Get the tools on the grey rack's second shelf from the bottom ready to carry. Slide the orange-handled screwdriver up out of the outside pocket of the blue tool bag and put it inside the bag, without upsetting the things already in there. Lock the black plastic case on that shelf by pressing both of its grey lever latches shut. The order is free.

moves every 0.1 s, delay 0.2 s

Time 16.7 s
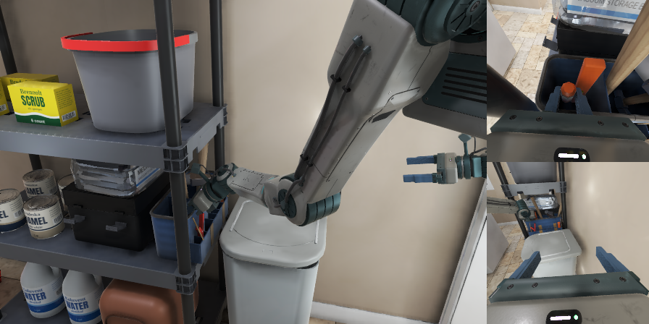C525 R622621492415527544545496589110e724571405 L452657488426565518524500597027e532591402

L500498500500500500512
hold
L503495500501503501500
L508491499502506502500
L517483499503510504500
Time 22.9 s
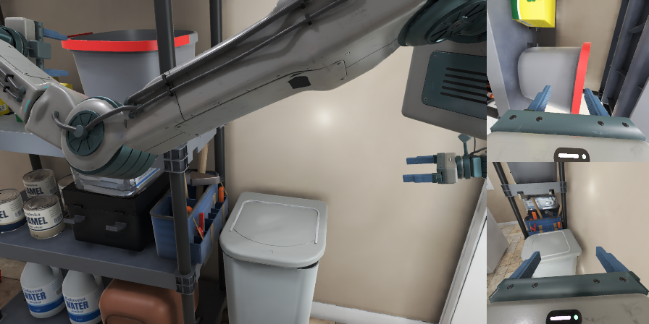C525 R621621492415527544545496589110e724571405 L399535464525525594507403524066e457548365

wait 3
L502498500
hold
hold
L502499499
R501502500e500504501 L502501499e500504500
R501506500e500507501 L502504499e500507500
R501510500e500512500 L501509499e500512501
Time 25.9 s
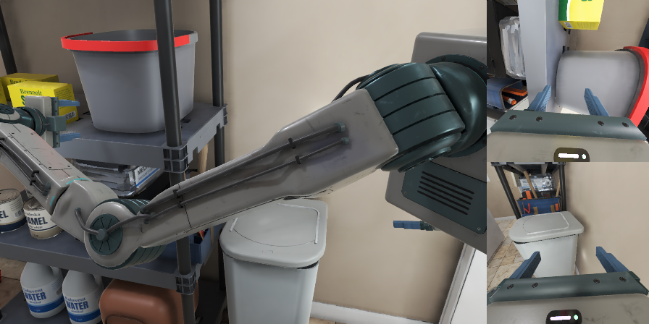C525 R621661492415527544545496589110e723610405 L399574465524524594506403524066e458586365

R501527499e499528500 L501526499e500528500
R501527499e499528500 L501526499e500528501
R501527500e500528500 L501526500e500528501
R501526500e500528501 L501525500e500528501
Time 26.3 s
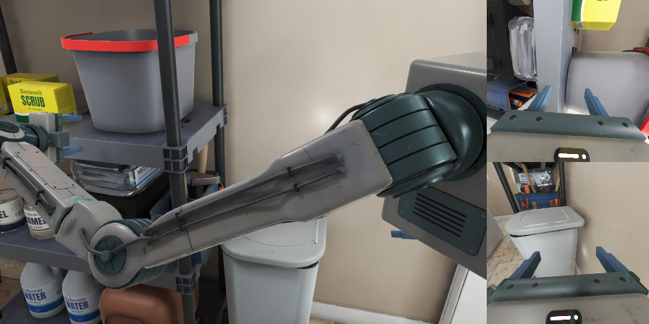C525 R621670492415527544545496589110e723619405 L399584465524524594506403524066e458595365

R501527500e500528500 L501526500e500528501
R501526500e500528500 L501526499e500528500
R501527499e499529500 L501527499e500528500
R500526499e500528500 L501526499e500528500
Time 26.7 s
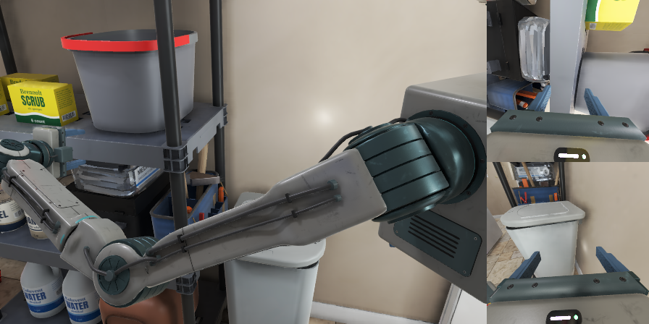C525 R621678492415527544545496589110e723628405 L398591465524524594506403524066e458604365

R500527499e499529500 L501526500e500528501
R501528500e499529500 L501526500e500528501
R501528500e499529500 L501526500e500528501
R501527500e500528500 L501526499e500528500
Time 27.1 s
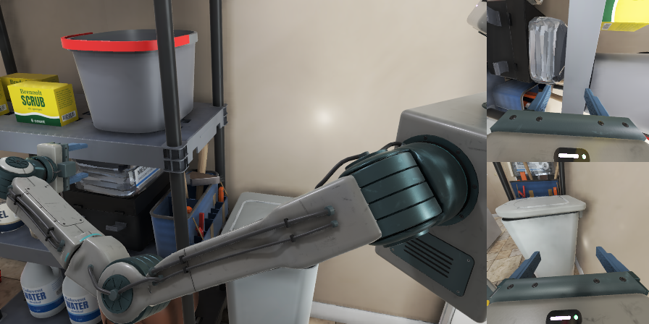C525 R621687492415527544545496589110e723638405 L399601465524524594506403524066e458614365

R501526500e500528500 L501526499e500528500
R501525500e500527501 L501525499e500528500
R501526500e500527500 L501525500e500528501
R501526499e500528500 L501525500e500528501
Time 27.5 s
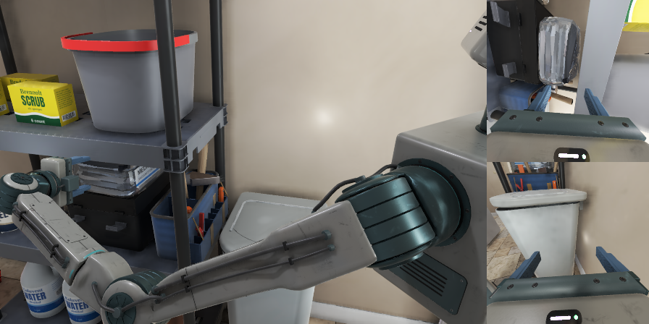C525 R621697492415527544545496589110e723647405 L399611465524524594506403524066e458623365

R500527499e500529500 L501526500e500528501
R500528500e499529500 L501527500e500529500
R501528500e499529500 L501527499e500529500
R501527500e500528500 L501526499e500528500
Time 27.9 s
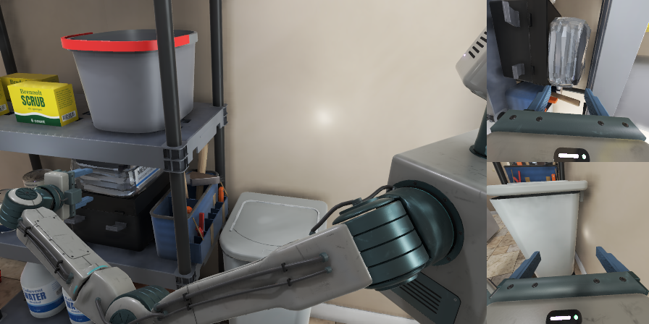C525 R621705492415527544545496589110e723656405 L399619465524524594506403524066e458632365

R501525500e501526501 L501524499e500527500
R501521500e503524502 L501520500e499526501
R501517500e504521502 L501516500e499522501
R500513499e502516501 L501512500e499517501
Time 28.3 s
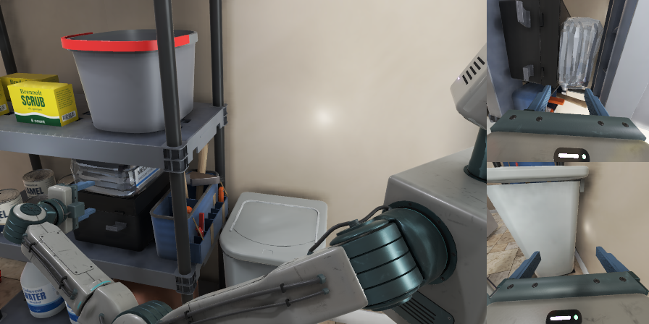C525 R621715492415527544545496589110e723665405 L399629465524524594506403524066e458641365

R500509499e501511500 L501508499e500511501
hold
R501502500
hold
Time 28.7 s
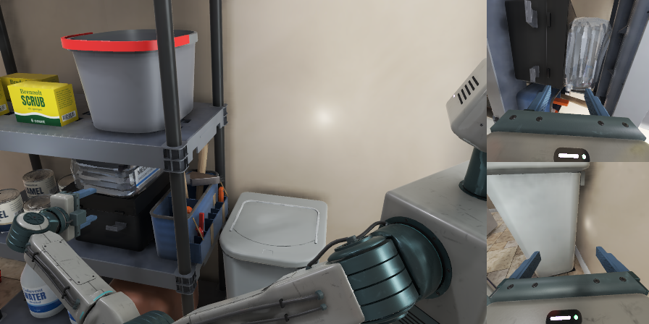C525 R621720492415527544545496589110e724671406 L399634465524524594506403524066e457647365

hold
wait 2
R501503500 L501502500
R501508500e499509500 L501507500e500509501
R500515500e500517500 L501514500e500516501
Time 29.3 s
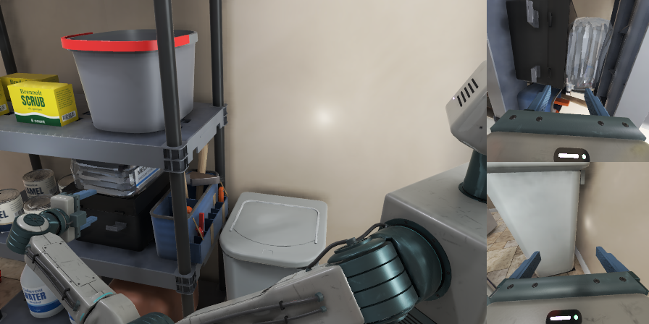C525 R621720492415527544545496589110e724671406 L399634465524524594506403524066e457648365

R500522500e500524500 L501522500e500524501
R500528500e498528499 L501528500e501528500
R501533500e496531498 L501532500e501530500
R501532499e497531498 L501530499e501530500
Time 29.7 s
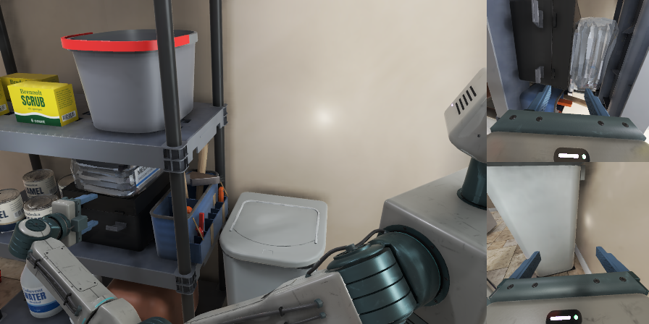C525 R621725492415527544545496589110e724675405 L399639465524524594506403524066e457652365

R501531499e498530499 L500529499e501530500
R500528499e499529500 L500528499e500529500
R500528500e499529500 L500527500e500529501
R500528500e499529500 L501527500e500529501
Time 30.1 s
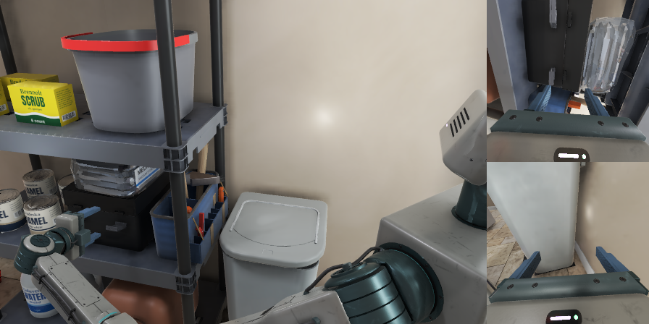C525 R621735492415527544545496589110e723685405 L399649465524524594506403524066e458661365

R500528500e500529500 L501527500e500529501
R501527500e500528500 L501527500e500529500
R501526500e500528500 L501526500e500528500
R501526500e500527500 L501525500e500527500
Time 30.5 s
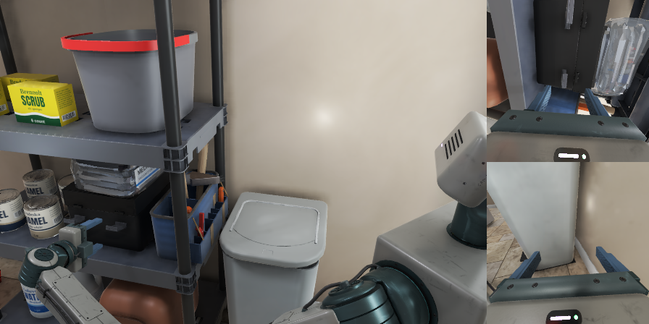C525 R621745492415527544545496589110e723695405 L399659465524524594506403524066e458671365

R500525499e500526500 L501524499e500527500
R500526499e500527500 L501525499e500527500
R500526500e500527500 L500525499e500527500
R501526500e500527500 L500525500e500527501
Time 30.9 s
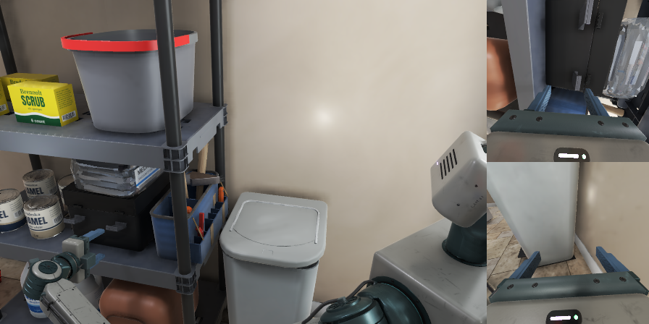C525 R621754492415527544545496589110e723704405 L399668465524524594506403524066e458680365

R501524500e502526501 L500522500e500526501
R501519500e504522503 L501517500e499524501
R500511500e504515502 L501510500e499517501
hold
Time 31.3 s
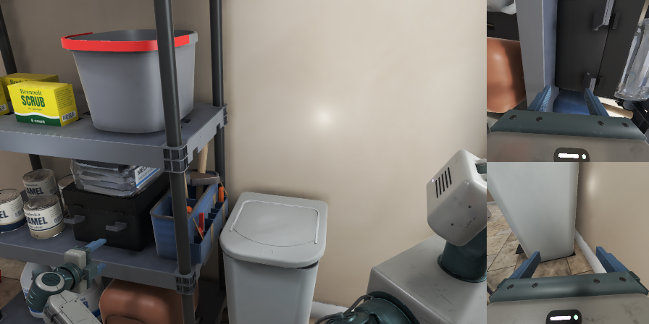C525 R621762492415527544545496589110e723713405 L399676465524524594506403524066e458688365

hold
hold
L502500502501500500500
L505499514502501500500
